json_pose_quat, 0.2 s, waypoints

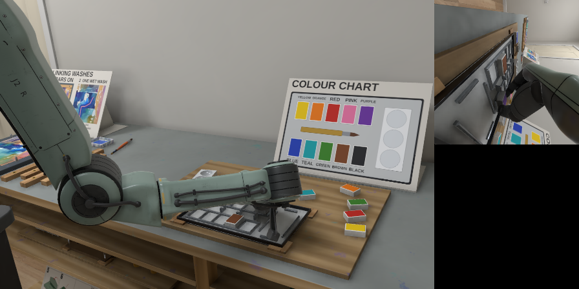R 482 -350 859, 75 -25 -62, 33 94 2, 13, tips 19 34 149, 20 78 150, 8 54 76, -13 51 68. Camera -428 -471 1348, 91 23 -33, 21 -97 -8
{"arm": {"position": [0.482, -0.350, 0.859], "rotation": [0.433, 0.156, 0.886, -0.065], "gripper": 0.013, "thumb": [0.019, 0.034, 0.149], "index": [0.020, 0.078, 0.150], "middle": [0.008, 0.054, 0.076], "ring": [-0.013, 0.051, 0.068]}}

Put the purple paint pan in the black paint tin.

{"arm": {"position": [0.481, -0.350, 0.854], "rotation": [0.432, 0.156, 0.886, -0.066], "gripper": 0.000, "thumb": [0.020, 0.044, 0.146], "index": [0.022, 0.068, 0.148]}}
